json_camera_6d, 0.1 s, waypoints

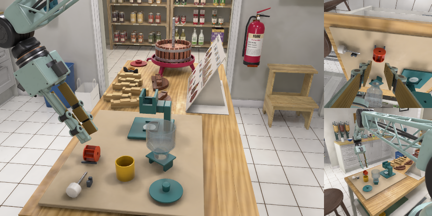R -227 66 872, 51 81 27, 16 -40 90, 43. Camera 569, 1 -89 -45
{"arm": {"position": [-0.227, 0.066, 0.872], "rotation": [-0.844, 0.416, 0.338, 0.161, -0.405, 0.900], "gripper": 0.043}}

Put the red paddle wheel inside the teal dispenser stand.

{"arm": {"position": [-0.222, 0.093, 0.883], "rotation": [-0.847, 0.411, 0.337, 0.164, -0.401, 0.901], "gripper": 0.043}}
